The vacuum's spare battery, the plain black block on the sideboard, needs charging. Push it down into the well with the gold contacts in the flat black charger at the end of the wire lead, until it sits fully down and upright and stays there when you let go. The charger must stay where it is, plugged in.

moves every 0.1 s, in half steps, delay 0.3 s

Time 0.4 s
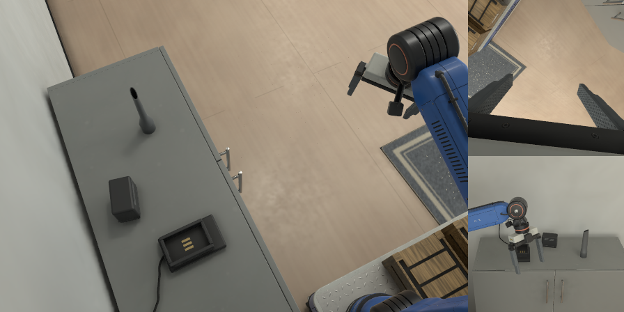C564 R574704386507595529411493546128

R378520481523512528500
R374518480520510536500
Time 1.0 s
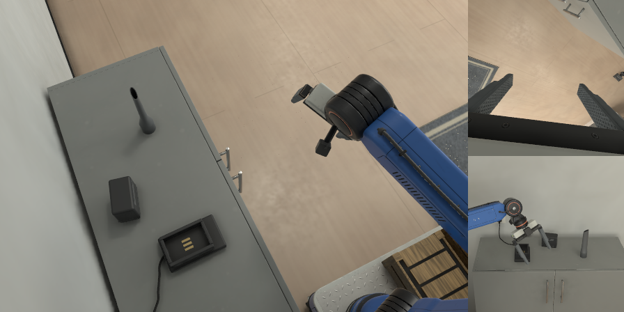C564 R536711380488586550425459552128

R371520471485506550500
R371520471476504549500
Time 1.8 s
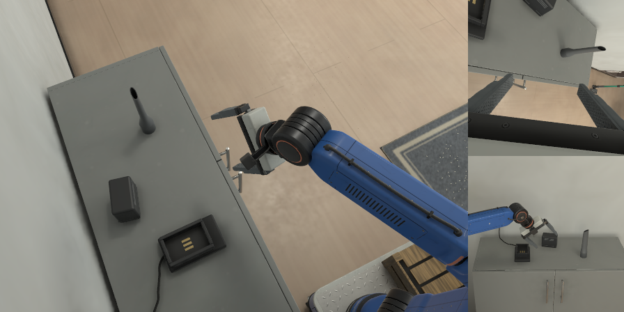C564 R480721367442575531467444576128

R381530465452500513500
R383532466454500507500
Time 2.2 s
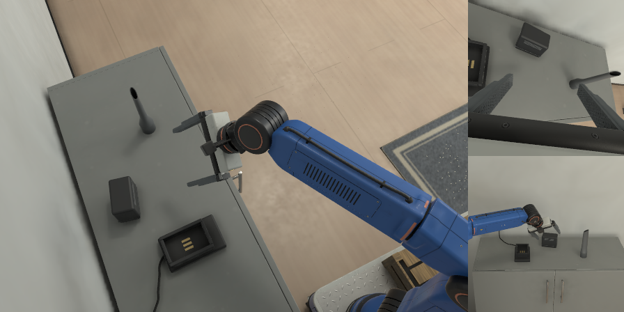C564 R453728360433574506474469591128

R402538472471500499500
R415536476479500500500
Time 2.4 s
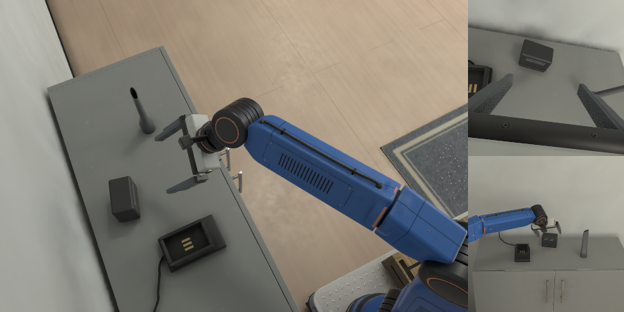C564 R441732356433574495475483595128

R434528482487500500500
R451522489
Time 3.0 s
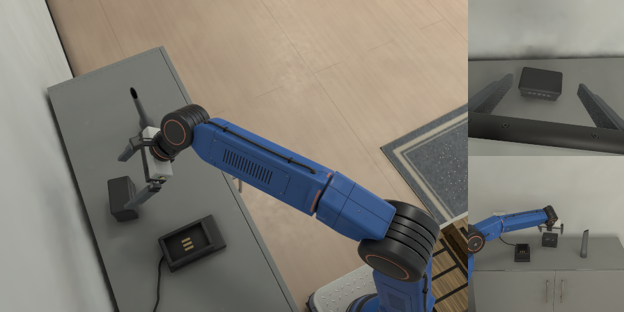C564 R418743350434573483475500597128

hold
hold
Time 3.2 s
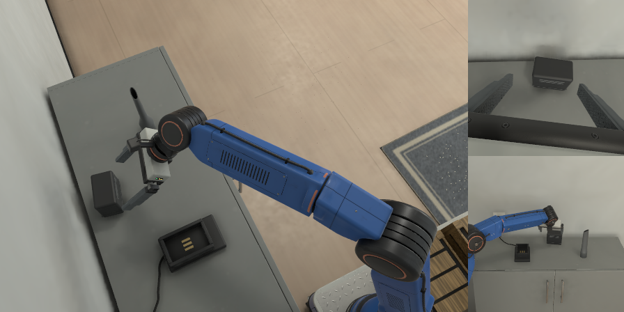C564 R418743350434573483475500597128

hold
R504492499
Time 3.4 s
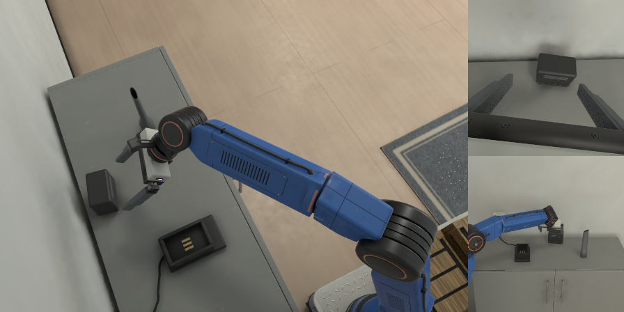C564 R418743350434573483475500597128

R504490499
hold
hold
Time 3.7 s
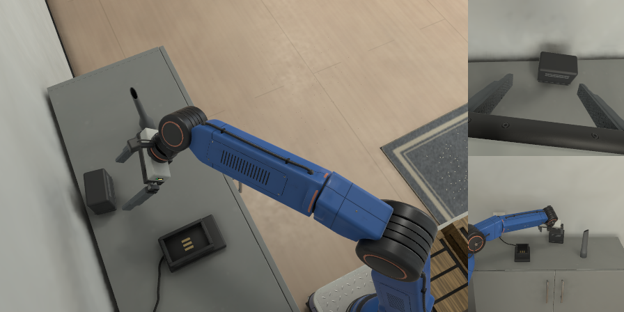C564 R418743350434573483475500597128

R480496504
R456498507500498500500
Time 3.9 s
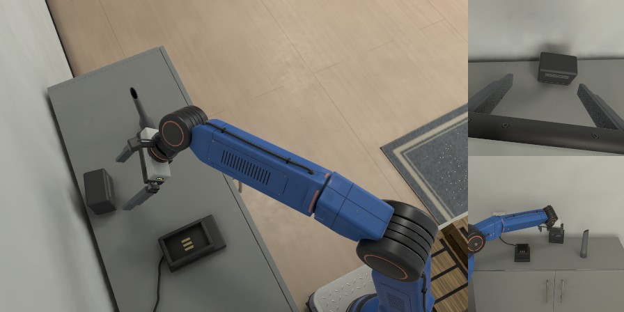C564 R418743350434573483475500597128

R434508509
R426514509499498502500
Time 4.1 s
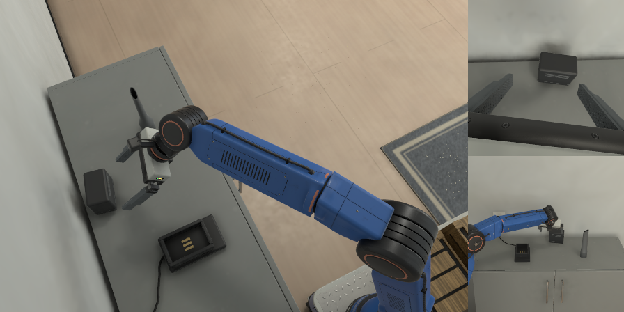C564 R416742351434573483475500597128

R428536503499498502500
R438554498
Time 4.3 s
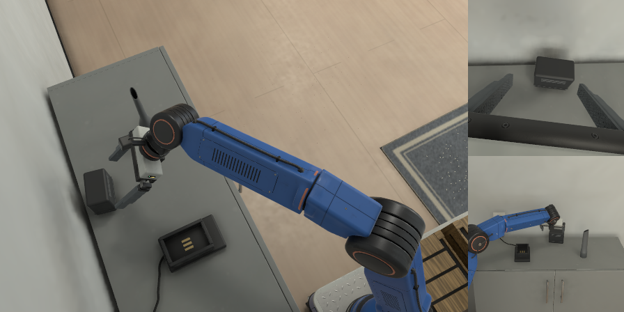C564 R409744352434573482474500597128

R454560492
R468554490
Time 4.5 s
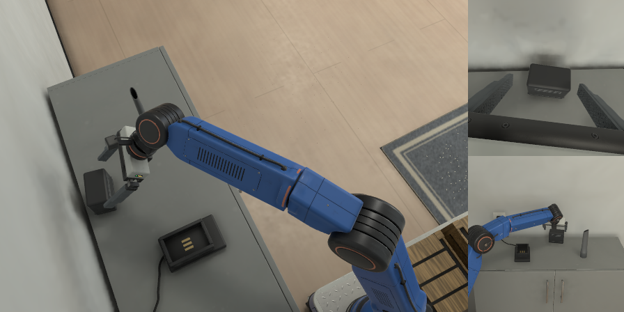C564 R401748352434573481473500596128

R480542492
R487530496
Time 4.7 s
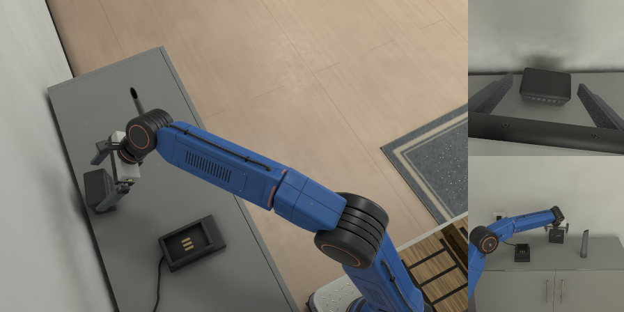C564 R395755352434573481473500596128

R495512496
R499500498
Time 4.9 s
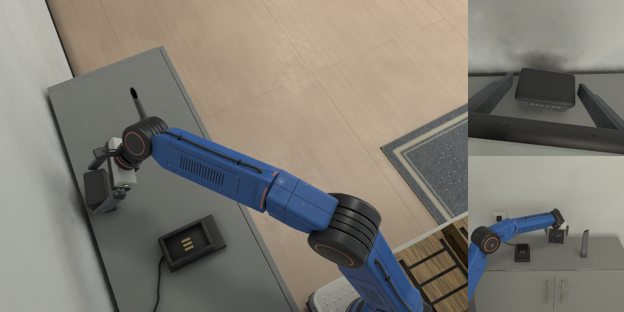C564 R393761351434573481473500596128

hold
R502496501500500500460
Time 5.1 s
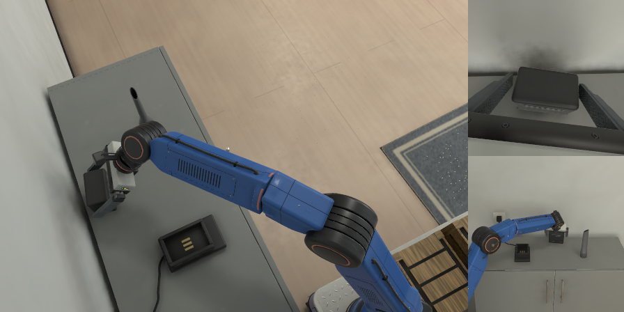C564 R392763351434573481473500596128

R502496501500500500460
R502494501500500500460
R502494499
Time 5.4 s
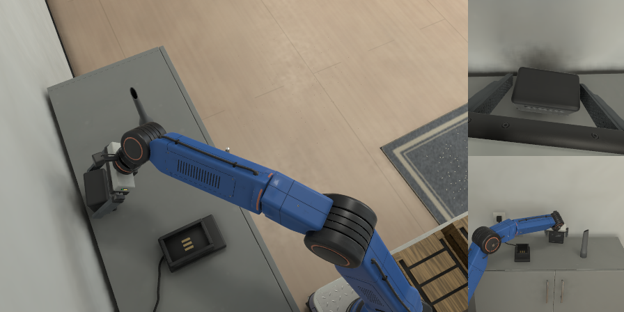C564 R392763350434573481473500596128

R502494499500500500460
R502496499500500500490
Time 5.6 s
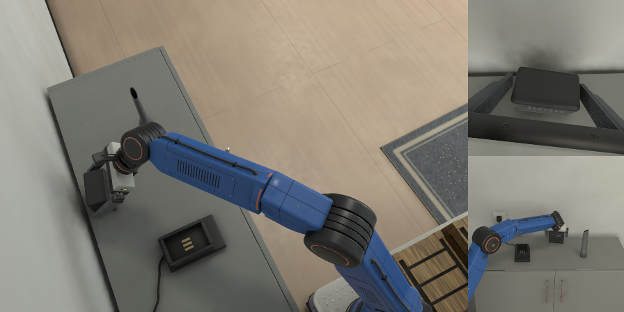C564 R391763351434573481473500596128

R502496499499500502490
R502496499500500500490
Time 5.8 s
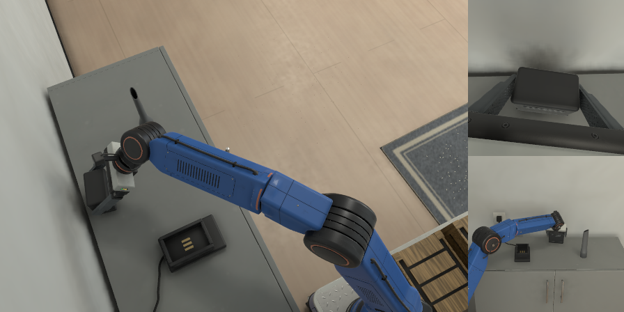C564 R392763351434573481473500596103

hold
hold
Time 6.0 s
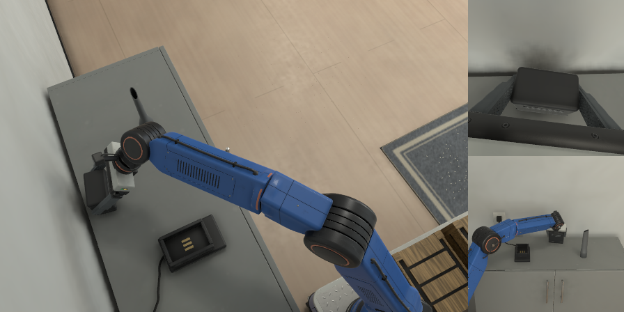C564 R392763351434573481473500596104

hold
hold
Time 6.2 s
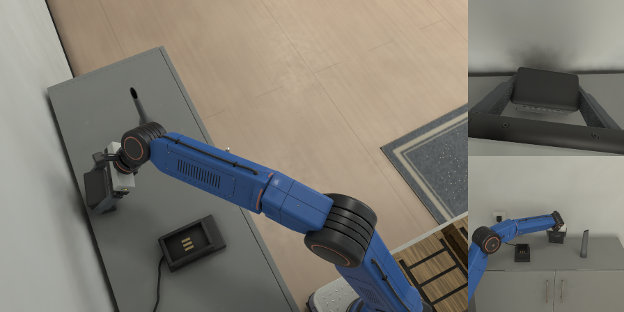C564 R392763351434573481473500596104

hold
R502480499
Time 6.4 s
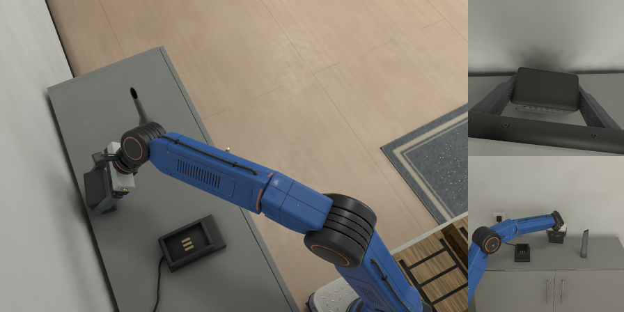C564 R392763351434573481473500596104

R504462499
R507442496
R512436493
R517438491
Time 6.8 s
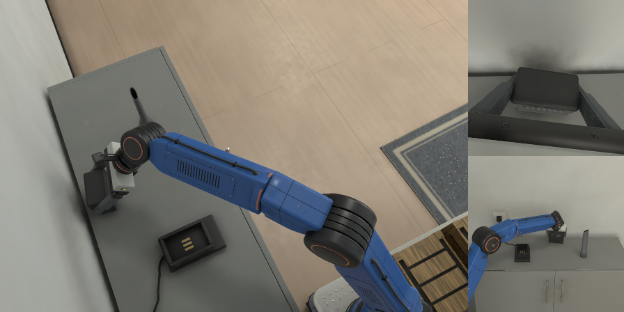C564 R391761350434573481473500596104

R518448489
R511466493
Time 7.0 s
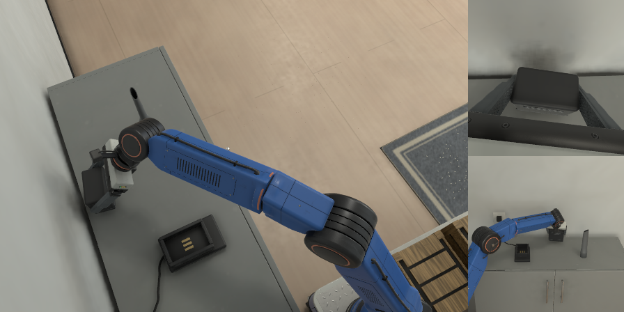C564 R392756350434573481473500596104

R505484497
hold
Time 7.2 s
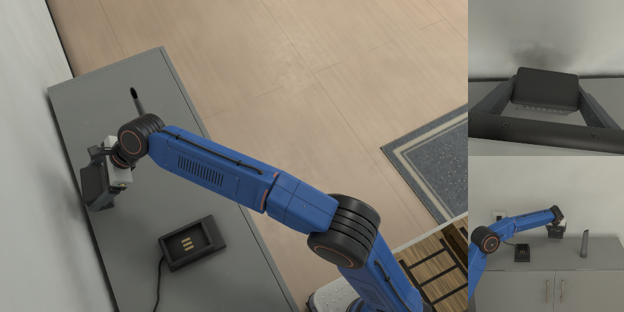C564 R394750349434573481473500596104

hold
R522484488501512502500
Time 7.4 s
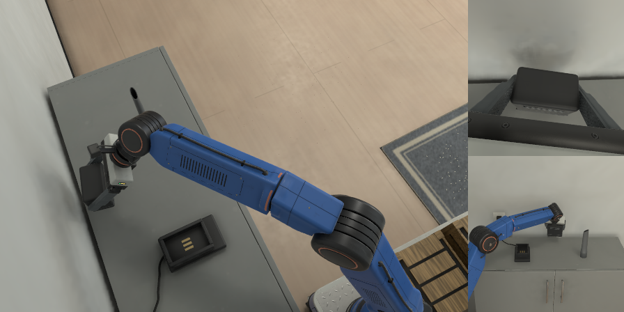C564 R395748348434573482473500596104

R542474478499524502500
R555466471500532500500
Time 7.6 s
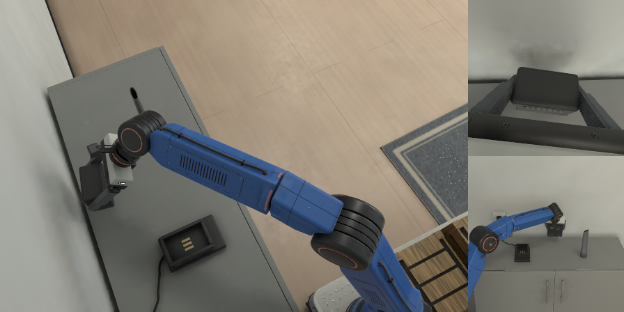C564 R395748349434573481473500596104

R552478472501536498500
R552482474500538500500
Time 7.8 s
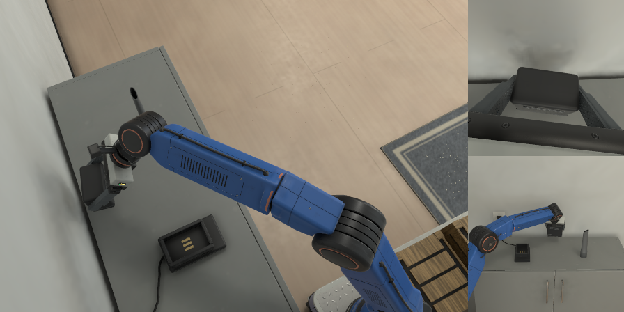C564 R397747347432572485479500598104

R549484475500536500500
R548486479501536498500
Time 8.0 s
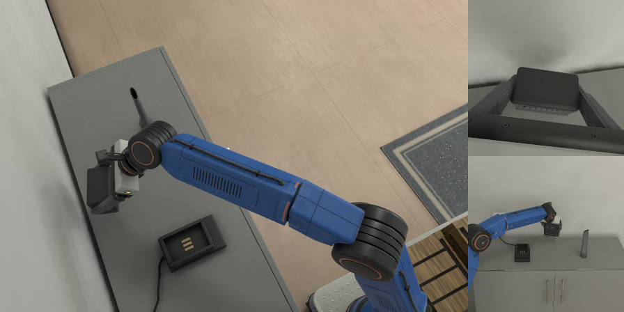C564 R403745344431572494491500600104

R546488479501538498500
R547488477500538500500
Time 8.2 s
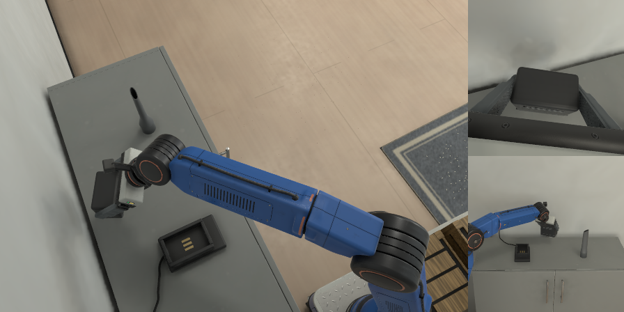C564 R408743342431572503506501600104

R546490479500536500500
R546490479500536500500
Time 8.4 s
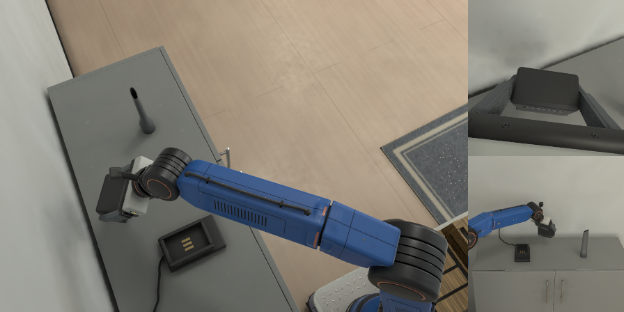C564 R413743340432573513519500598104

R546490479500538500500
R546492479500538500500
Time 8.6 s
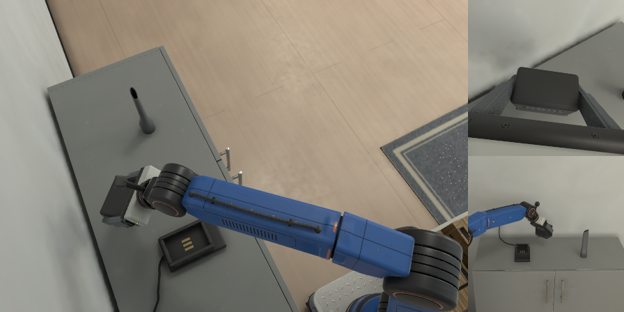C564 R417742337435572522533501594104

R546492479500538500500
R549494477501538498500
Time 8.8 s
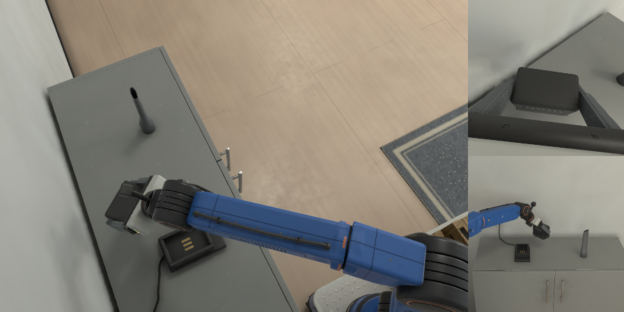C564 R422742335438572531545501589104

R552494474501538498500
R554496473500538500500
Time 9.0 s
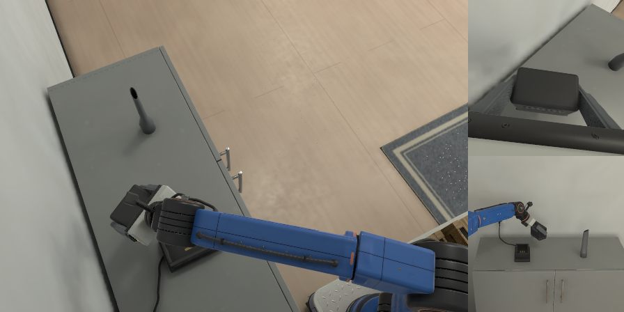C564 R427742333443572539558501582104

R557498471500538500500
R562500469498536499500
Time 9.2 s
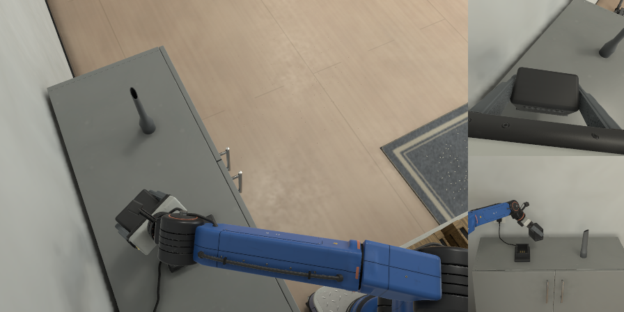C564 R432742330449572547568501573104

R562502467498534499500
R556504469501524498500
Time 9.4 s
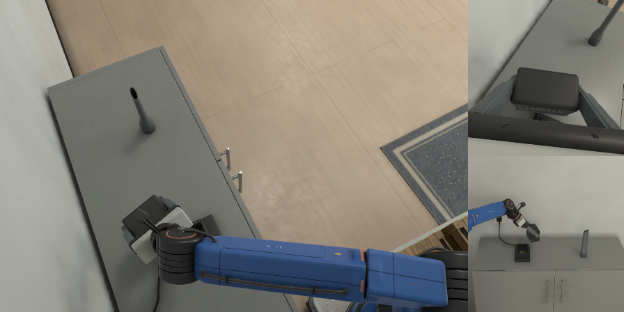C564 R437742327456572554578501562104

R544506474501512498500
R527502485
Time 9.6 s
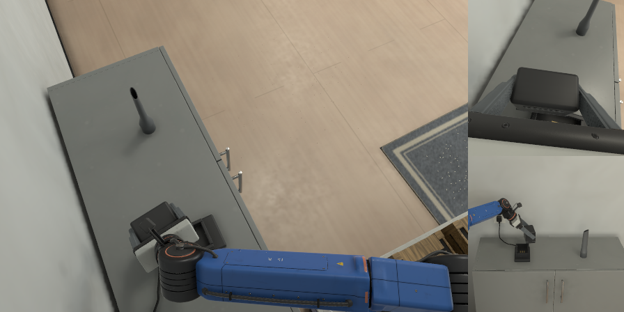C564 R444743324463572559586502552104

R512498493498502499500
hold
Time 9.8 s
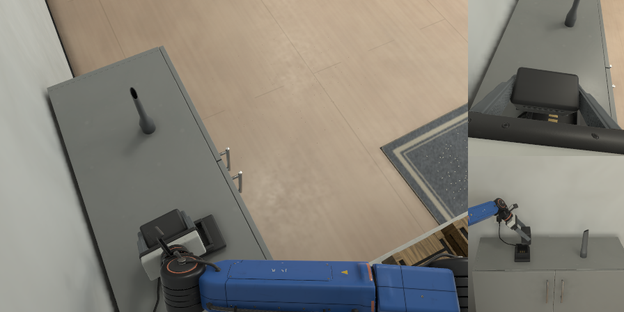C564 R449744321468572562589501545104

hold
R510496501
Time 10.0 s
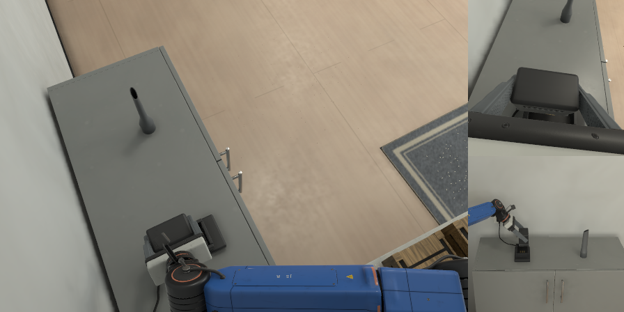C564 R451745320469572562590501544104

R520500502
R525504501
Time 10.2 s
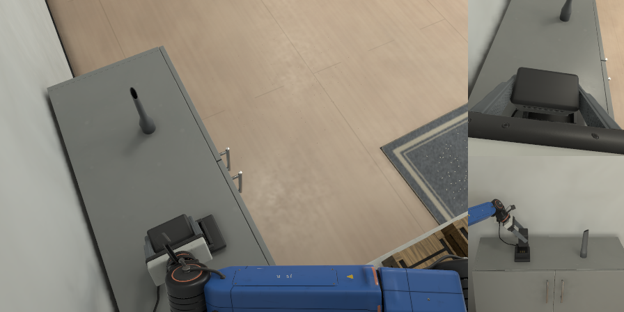C564 R451745320469573561590501544104

R525506501
R520504502
